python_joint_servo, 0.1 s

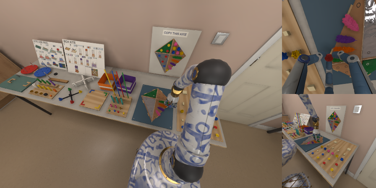R joints -5 34 -1 115 1 31 -45, 474 34 812, -1 0 -100, 66 75 0, 20, tips 0 -18 147, 15 9 146, -16 10 147. Torso joints 503. Base. Camera 12 170 1519, 58 15 -80, 25 -97 0
arm.servo_j([-0.094, 0.593, -0.017, 2.007, 0.019, 0.548, -0.784])
arm.gripper.move(0.020)
arm.move_thumb(0.000, -0.018, 0.147)
arm.move_index(0.015, 0.009, 0.146)
arm.move_middle(-0.016, 0.010, 0.147)
torso.move(0.503)
base.move(0.000, 0.000, 0.000)

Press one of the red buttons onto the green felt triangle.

arm.servo_j([-0.193, 0.667, -0.013, 1.854, 0.022, 0.621, -0.684])
arm.gripper.move(0.005)
arm.move_thumb(0.000, -0.013, 0.145)
arm.move_index(0.008, 0.005, 0.143)
arm.move_middle(-0.009, 0.004, 0.144)
